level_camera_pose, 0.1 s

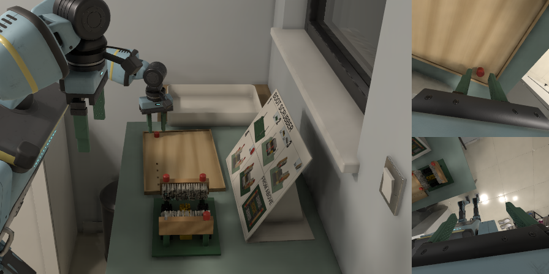R -192 464 844, 0 100 0, -4 0 -100, 110. L -152 917 1678, 0 100 0, -95 0 -32, 37. Base. Camera 960, 1 49 87, 100 -3 0
R452616461500600500496500400110 L462729670500600500405500468037 B500500500

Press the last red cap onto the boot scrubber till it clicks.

L462733670500600500405500468037
